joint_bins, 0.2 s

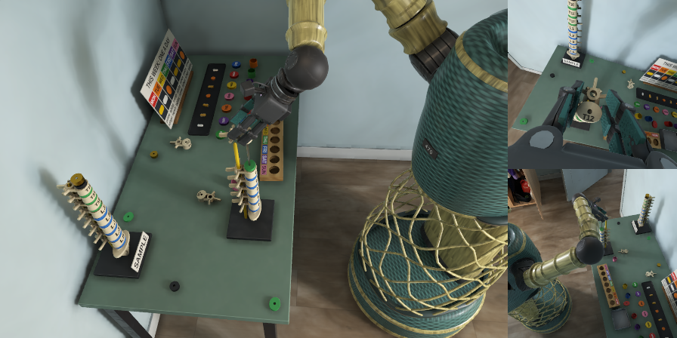R joints 143 31 56 122 -93 -76 105, 683 -105 414, 59 -25 -77, -39 -92 1, 40. Torso joints 568. Base. Camera 800 554 1063, -13 -63 -77, -96 28 -7

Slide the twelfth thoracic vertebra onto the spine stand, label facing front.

127 128 126 129 125 130 131 68 128 128 128 128
